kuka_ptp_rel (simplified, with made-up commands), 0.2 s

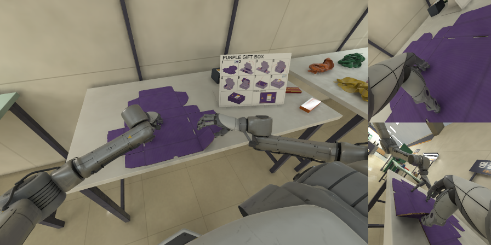R joints -17 72 -20 115 -5 25 56, 462 -329 875, 43 51 -74, 48 57 67, 65, tips 12 10 134, 25 91 135, 6 91 135, -11 92 131. L joints 56 15 -66 91 30 -65 44, 631 -140 816, 4 -2 -100, -76 65 -4, 104, tips 9 12 132, 25 -112 135, 6 -112 136, -11 -113 131. Torso joints 688. Base. Head -27 46. Camera 120 -38 1388, 62 -32 -72, -46 -89 0

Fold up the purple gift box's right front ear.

R: PTP_REL {A1 3.26, A2 -0.19, A3 -2.44, A4 4.54, A5 -1.05, A6 -6.30, A7 1.73}
R: GRIP(63.8)
L: GRIP(92.5)
